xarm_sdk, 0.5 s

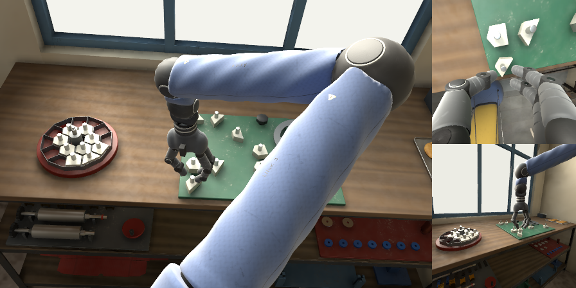R 680 -250 92, -2 -11 -99, -14 -98 11, 27, tips 0 -25 177, 15 24 178, -15 24 178. Base. Camera -4 -320 986, 67 1 -74, 9 -99 7
arm.set_servo_cartesian([679.8, -249.6, 92.4, 173.6, 0.4, -8.2])
arm.set_gripper_position(152)
arm.move_thumb(0.0, -25.5, 176.6)
arm.move_index(15.2, 24.5, 178.1)
arm.move_middle(-15.2, 23.9, 177.6)
base.move(0.0, 0.0, 0.0)

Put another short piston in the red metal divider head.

arm.set_servo_cartesian([679.4, -250.4, 73.5, 173.6, 0.4, -7.7])
arm.set_gripper_position(97)
arm.move_thumb(0.0, -20.5, 176.6)
arm.move_index(15.2, 19.5, 178.1)
arm.move_middle(-15.2, 19.9, 177.6)
base.move(0.0, -0.1, 0.0)
